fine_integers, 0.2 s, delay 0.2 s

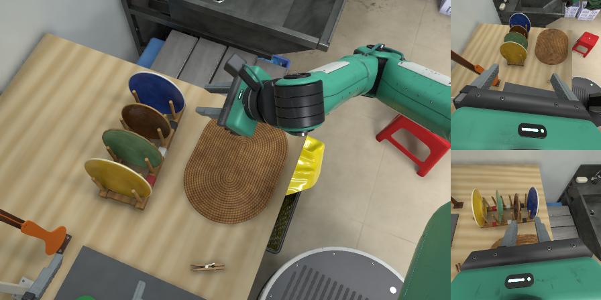R 564 -181 225, 79 0 -62, 14 -97 19, 36. L 537 174 290, 29 -73 -62, -96 -20 -22, 110. Camera 353 134 882, 19 -34 -92, -88 -48 0
56388,-18114,22517,27146,3195,13207,3611,53731,17356,28997,18709,-16911,11039,11000

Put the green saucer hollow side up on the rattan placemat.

58498,-9467,20019,27814,1290,12499,3611,53717,17371,28986,18699,-16918,11051,11000
